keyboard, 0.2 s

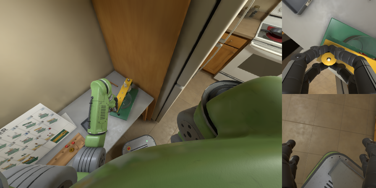R 313 1095 -168, 37 88 -29, -49 -8 -87, 126, tips 18 -74 147, 18 74 147, -18 74 147, -18 -74 147. L -191 628 250, 0 100 -1, -7 1 100, 0, tips 19 5 146, 18 -7 146, -18 -7 145, -18 7 146. Base. Head -20 60. Camera 1661, 0 87 50, 100 0 0

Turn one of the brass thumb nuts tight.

L> a1 e24
